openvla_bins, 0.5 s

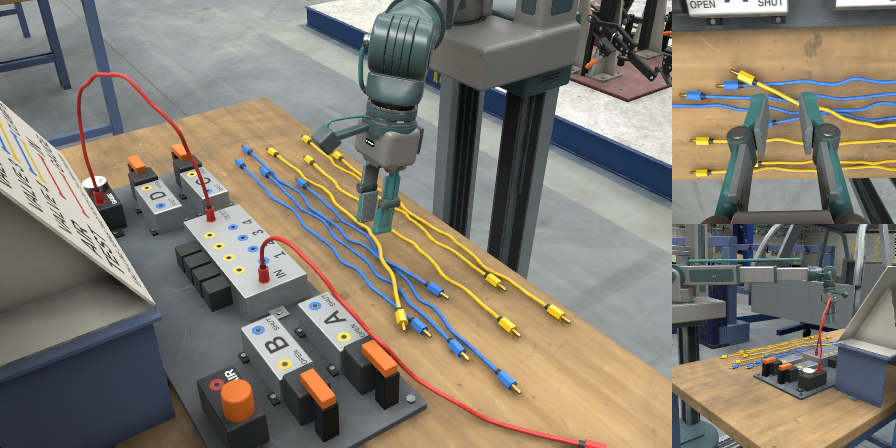R 52 -10 882, -11 88 47, -54 -45 71, 25. Camera 633, -3 -83 -55

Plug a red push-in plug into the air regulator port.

199 188 62 145 224 127 66
